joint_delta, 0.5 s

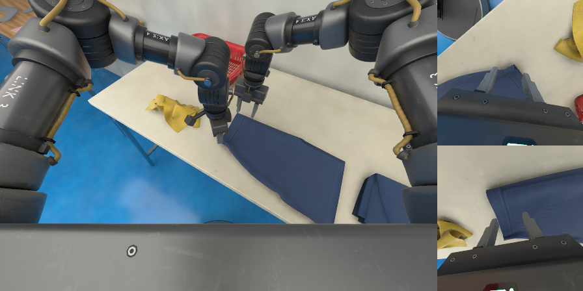R joints 104 6 -126 75 -59 28 7, 589 -109 899, -9 5 -99, -45 -89 -1, 52. L joints 101 1 -109 99 -68 4 111, 480 3 898, 7 -4 -100, 97 23 6, 53. Torso joints 710. Base. Head 0 58. Camera 119 0 1392, 53 0 -85, 0 -100 0

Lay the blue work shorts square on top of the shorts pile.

R480468480406498550474500 L475495520465491474651500 B500500500 E500500
